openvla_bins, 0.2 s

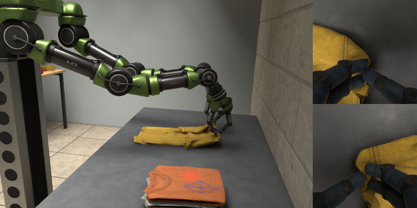R 259 114 1108, -4 95 31, -98 -9 15, 0, tips 0 -8 143, 12 8 145, -12 9 145. L 273 74 1254, -5 98 21, 100 6 -4, 0, tips 0 6 143, 12 -6 145, -12 -7 145. Base. Camera 1268, 1 -97 -26

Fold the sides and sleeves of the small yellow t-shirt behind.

131 140 131 130 129 129 0 128 128 128 128 128 128 128 128 128 130 140 131 127 126 130 0 128 128 128 128 128 128 128 128 128 128 128 128
